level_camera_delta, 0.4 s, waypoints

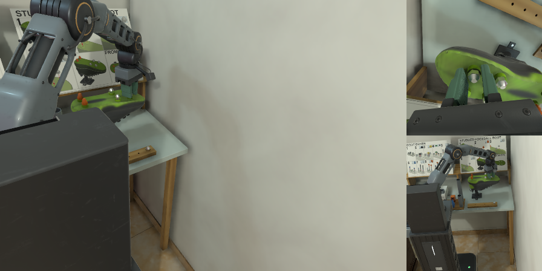R -212 476 918, 1 100 -1, -36 0 -93, 25. Base. Camera 689, 8 57 82, 99 -14 0

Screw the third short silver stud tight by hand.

R500500500500394500500 B500500500
